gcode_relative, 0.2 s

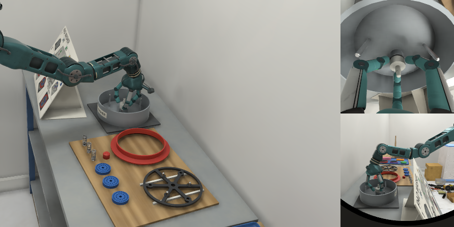R 632 223 62, -21 11 -97, -96 -23 18, 43, tips 0 -30 152, 26 15 152, -26 15 153. Base. Camera 75 -1301 945, 40 78 -49, 91 -39 13

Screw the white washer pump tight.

G91 G1 X0.0 Y0.0 Z0.0 A0.0 B0.0 C0.0 S43.2
